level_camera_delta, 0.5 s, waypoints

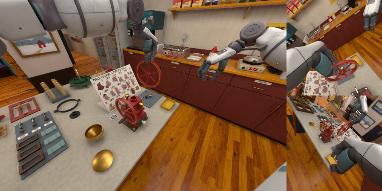R 394 267 527, 0 100 0, -99 0 14, 29, tips 21 33 154, 34 83 155, 9 82 154. L 38 179 593, 0 100 0, -61 0 -79, 6, tips 21 -41 153, 33 -68 154, 8 -67 154. Base. Head -22 37. Camera 601, 0 61 80, 100 0 0

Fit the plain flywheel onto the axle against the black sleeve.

R499499499500500500499t500499500i500500500 L507612503501502500494t501468487i498512495m499519489 B500500500
